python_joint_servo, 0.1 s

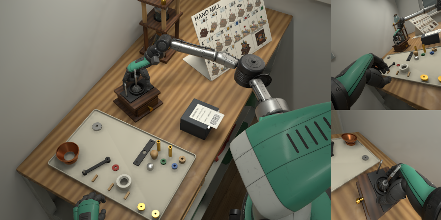R joints 101 70 -82 69 108 -62 -7, 619 -433 947, -3 29 -96, 99 13 1, 53, tips 15 0 124, 15 93 126, 6 44 75, -10 40 66, -21 39 59. L joints 65 47 -43 94 114 -57 -35, 564 85 968, 1 -55 -83, -41 76 -51, 16, tips 15 -32 124, 21 -62 125, 4 -62 125, -13 -63 122, -28 -65 109. Torso joints 179. Base. Camera 256 473 2004, 16 -61 -78, -97 -25 -1
right.servo_j([1.761, 1.217, -1.426, 1.209, 1.889, -1.075, -0.118])
right.gripper.move(0.053)
right.move_thumb(0.015, 0.000, 0.124)
right.move_index(0.015, 0.093, 0.126)
right.move_middle(0.006, 0.044, 0.075)
right.move_ring(-0.010, 0.040, 0.066)
right.move_little(-0.021, 0.039, 0.059)
left.servo_j([1.142, 0.824, -0.743, 1.634, 1.990, -1.002, -0.618])
left.gripper.move(0.016)
left.move_thumb(0.015, -0.032, 0.124)
left.move_index(0.021, -0.062, 0.125)
left.move_middle(0.004, -0.062, 0.125)
left.move_ring(-0.013, -0.063, 0.122)
left.move_little(-0.028, -0.065, 0.109)
torso.move(0.179)
base.move(0.000, 0.000, 0.000)

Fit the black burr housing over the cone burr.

right.servo_j([1.770, 1.214, -1.422, 1.206, 1.886, -1.087, -0.114])
right.move_index(0.015, 0.093, 0.125)
right.move_middle(0.006, 0.044, 0.074)
right.move_ring(-0.010, 0.040, 0.065)
left.move_thumb(0.015, -0.031, 0.124)
left.move_middle(0.004, -0.063, 0.125)
left.move_little(-0.028, -0.064, 0.109)
